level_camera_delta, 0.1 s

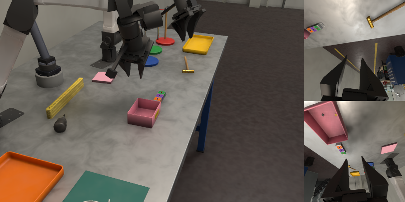R -46 419 864, 15 88 46, -95 0 32, 40. L 138 368 1093, 39 84 -38, 72 -3 69, 40. Camera 1340, 1 51 86, 100 -2 0

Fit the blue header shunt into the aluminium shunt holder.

done
